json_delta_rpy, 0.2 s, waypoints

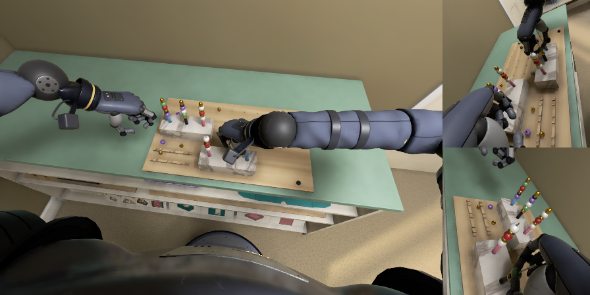R 403 28 104, -5 5 -100, 70 72 0, 5, tips 18 33 106, 18 59 108, 7 45 63, -10 43 56, -22 42 51. L 398 279 160, -5 -4 -100, -58 81 0, 11, tips 17 -28 107, 17 -65 108, 6 -44 74, -10 -40 66, -22 -39 59. Base. Head 8 60. Camera 116 10 609, 50 7 -86, 14 -99 0

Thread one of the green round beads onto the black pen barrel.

{"right": {"position": {"x": -0.4, "y": 0.5, "z": -3.3}, "rotation": {"roll": 0.1, "pitch": 0.0, "yaw": 0.0}, "grip": 0.00, "thumb": {"thumb_x": 0.0, "thumb_y": 4.9, "thumb_z": -2.0}, "index": {"index_x": 1.0, "index_y": -7.0, "index_z": -4.0}, "middle": {"middle_x": 0.0, "middle_y": 0.0, "middle_z": -0.1}, "ring": {"ring_x": -0.1, "ring_y": 0.3, "ring_z": -0.2}, "little": {"little_x": 0.4, "little_y": 0.0, "little_z": 0.0}}, "left": {"position": {"x": 0.0, "y": 0.0, "z": -0.1}, "index": {"index_x": 0.0, "index_y": 0.1, "index_z": -0.1}, "middle": {"middle_x": 0.0, "middle_y": -0.2, "middle_z": 0.6}, "ring": {"ring_x": 0.0, "ring_y": 0.1, "ring_z": -0.6}, "little": {"little_x": 0.3, "little_y": 0.0, "little_z": -0.6}}}
